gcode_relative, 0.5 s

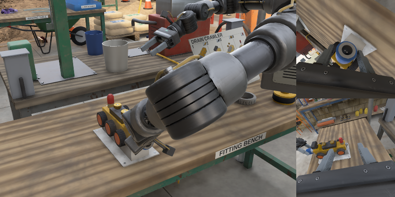R 585 -25 1106, 49 76 -43, 84 -54 0, 63. L 438 300 914, 33 -67 -67, 47 73 -50, 62. Base. Camera 55 1028 1448, 41 -81 -42, -89 -45 -1

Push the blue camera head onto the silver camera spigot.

T2 G91 G1 X0.0 Y26.2 Z43.4 A-0.4 B-0.2 C0.0 S99.6
